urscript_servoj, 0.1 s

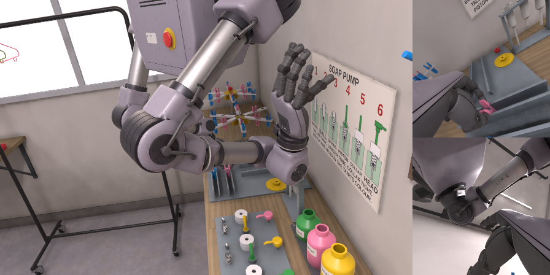R joints -60 -4 128 7 109 -10, 70 -301 593, 60 -28 75, -75 12 65, 96, tips 15 -12 123, 26 105 124, 5 106 125, -16 106 122, -40 102 103. L joints -34 0 103 22 -36 -37, 232 226 71, 0 0 -100, -93 38 0, 9, tips 14 -29 124, 22 -62 125, 5 -44 69, -11 -40 61, -27 -38 55. Torso joints 705. Base. Camera -421 -644 747, 49 75 -44, 79 -60 -14
servoj([-1.0454, -0.0646, 2.2379, 0.1267, 1.9093, -0.1785]) # right
rq_move(0) # right
set_thumb([0.015, -0.012, 0.123]) # right
set_index([0.026, 0.105, 0.124]) # right
set_middle([0.005, 0.106, 0.125]) # right
set_ring([-0.016, 0.106, 0.122]) # right
set_little([-0.040, 0.102, 0.103]) # right
servoj([-0.5985, -0.0071, 1.8054, 0.3864, -0.6313, -0.6395]) # left
rq_move(231) # left
set_thumb([0.014, -0.029, 0.124]) # left
set_index([0.022, -0.062, 0.125]) # left
set_middle([0.005, -0.044, 0.069]) # left
set_ring([-0.011, -0.040, 0.061]) # left
set_little([-0.027, -0.038, 0.055]) # left
set_torso([0.705])
set_base([0.000, 0.000, 0.0000])

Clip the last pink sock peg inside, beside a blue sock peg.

servoj([-0.6114, -0.0081, 1.8410, 0.3747, -0.6524, -0.6260]) # left
rq_move(255) # left
set_thumb([0.017, -0.042, 0.120]) # left
set_index([0.021, -0.050, 0.121]) # left
set_middle([0.005, -0.044, 0.066]) # left
set_ring([-0.011, -0.040, 0.059]) # left
set_little([-0.027, -0.038, 0.054]) # left
set_base([0.000, 0.000, -0.0004])
